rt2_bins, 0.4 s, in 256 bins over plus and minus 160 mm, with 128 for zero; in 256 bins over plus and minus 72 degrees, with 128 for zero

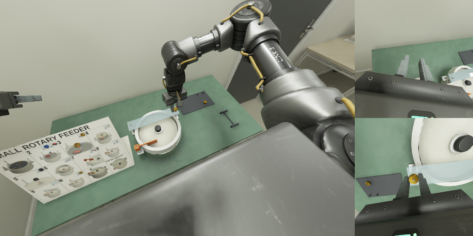R 486 -177 972, 0 0 -100, -10 100 0, 24. L 589 329 1168, 67 -28 -68, -39 -92 0, 27. Base. Camera 115 -28 1477, 51 -22 -83, -40 -92 0

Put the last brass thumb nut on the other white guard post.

0 128 128 128 128 128 128 174 128 128 128 128 128 128 193 128 128 128
